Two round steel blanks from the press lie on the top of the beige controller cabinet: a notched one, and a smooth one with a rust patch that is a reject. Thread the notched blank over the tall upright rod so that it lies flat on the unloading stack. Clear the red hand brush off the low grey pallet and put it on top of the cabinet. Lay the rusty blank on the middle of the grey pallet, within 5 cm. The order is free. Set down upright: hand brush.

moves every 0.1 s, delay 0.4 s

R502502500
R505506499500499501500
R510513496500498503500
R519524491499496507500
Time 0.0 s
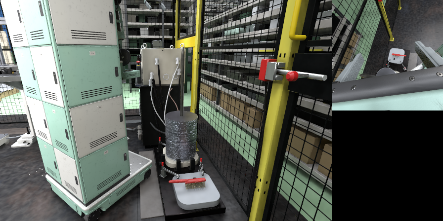C517 R488422623543560433414505449110e417412599

R528537486499494511500
R533547481499493513500
R533553478500492514500
R530555476501492514500
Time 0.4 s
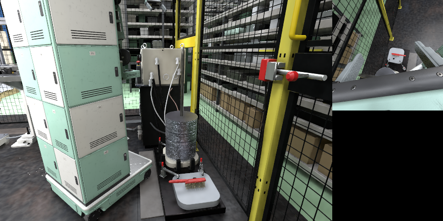C517 R491426622543562434416501446110e417412598

R527556475503492514500
R524557473504492513500
R521558473505492512500
R518559472505492512500
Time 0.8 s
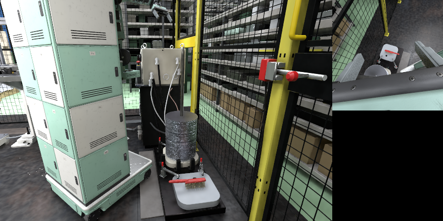C517 R503446613537569438423485438110e420411598

R515559472506492511500
R513560471507493510500
R511559471507493508500
R509560471507493507500
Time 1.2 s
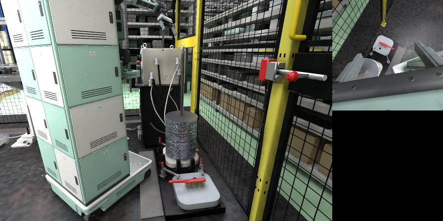C517 R510466604531577444432477431110e422411597

R508560471508493506500
R507560471508493505500
R506559471508493504500
R505559470507492503500
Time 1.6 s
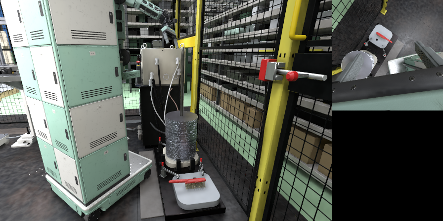C517 R515492590525586455444475421110e430411597

R504558470507492502500
R504558471506492500500
R504558471505492499500
R504558471505491498500
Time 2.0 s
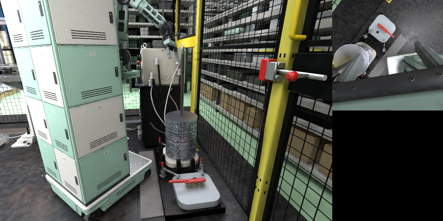C517 R517515578523592467453481414110e441412597

R504557472504491497500
R504557472503491496500
R504559471503490496500
R504559469503490496500e543530466
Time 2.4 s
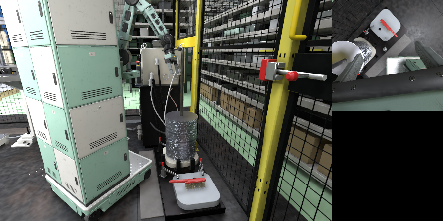C517 R518536567526594476462487408110e454415595

R504559468502489495500e543536464
R504559469502489495500
R503558469501489495500e537548461
R503558469501490494500e533552462
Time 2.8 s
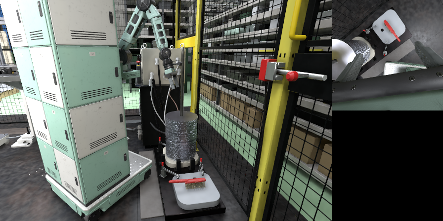C517 R519561553534593486475494403110e481429584

R503558469501490494500e528557461
R503559468501490494500e524562464
R503559468501489495500e516562462
R502557469501490495500
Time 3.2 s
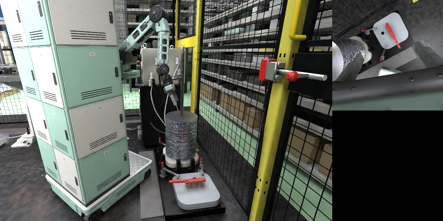C517 R520580543540591493488497401110e496445574

R502554470501491495500
R501546476501493495500
R501534483500494497500
R501520490500497498500
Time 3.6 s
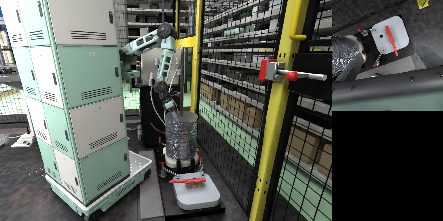C517 R521603530548588501503499400110e509472562

R501509496
hold
hold
hold
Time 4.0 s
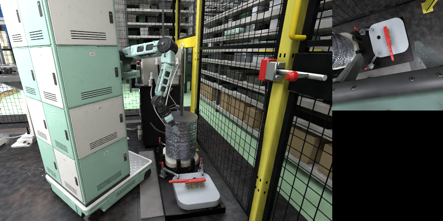C517 R521619521552585507513500401110e509494549

hold
R502503500
R503504500
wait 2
R501502499
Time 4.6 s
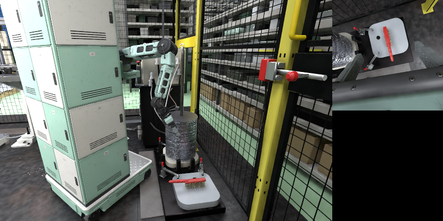C517 R521620521553585507512500401110e509494548

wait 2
R501504500
R501508500e494498492
R501512500e494502492
R501516500e494507493
R501520500e495511494
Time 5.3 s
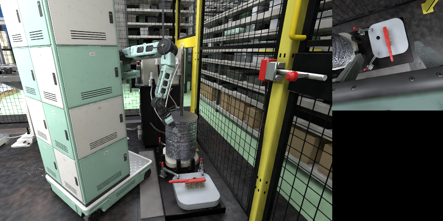C517 R522620521553585507512500401110e509495548

R501525500e496516495
R501528500e496519494
R501531500e496522494
R501529499e496520494
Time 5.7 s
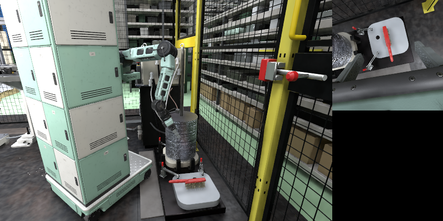C517 R522625521553585507512500401110e509498548

R501526500e495517494
R500526500e496516495
R500526500e496517495
R501526500e496518495
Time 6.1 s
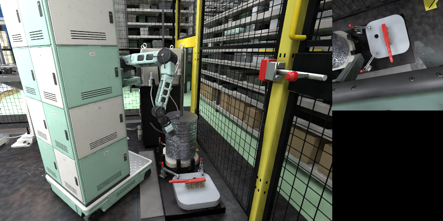C517 R522635521553585507512500401110e509508548

R501526500e496517495
R501525500e496516495
R501524500e496514495
R501522500e496513495
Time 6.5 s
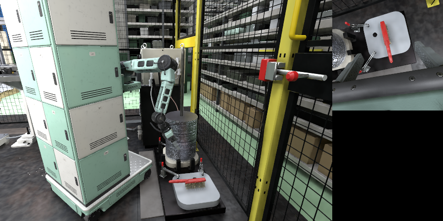C517 R522646521553585507512500401110e509520548

R501523500e496514495
R500523500e496514495
R500523500e496514495
R501523500e496514495
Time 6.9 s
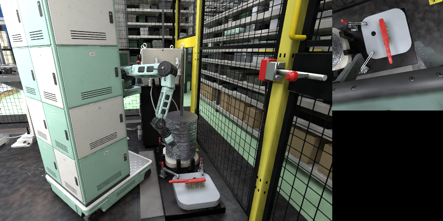C517 R522655521553585507512500401110e509529548

R501523499e496514496
R501524500e496515496
R500525500e496516496
R501527500e496518496
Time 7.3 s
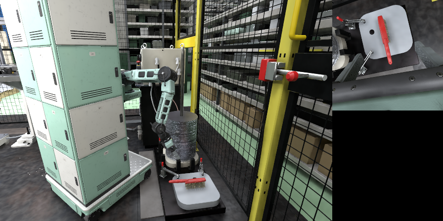C517 R522664521553585507512500401110e509538547

R501528499e496519495
R501528500e496518496
R500527500e497517496
R500522500e497513497
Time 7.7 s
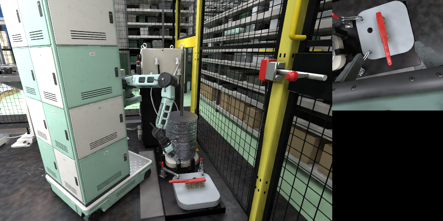C517 R522673521553585507512500401110e509547547

R501522500e496513496
R501525500e496516496
R501527500e497518496
R500524499e497515496
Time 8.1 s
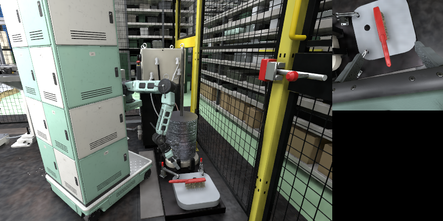C517 R522682521553585507512500401110e508555547

R501520500e497510497
R500516500e496507497
R501512500e496502497
hold
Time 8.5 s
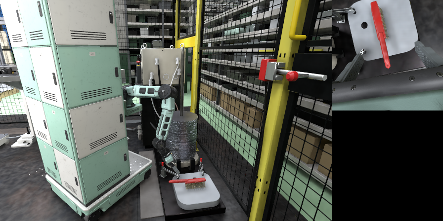C517 R522690521553585507512500401110e508564547

hold
hold
hold
R500503500
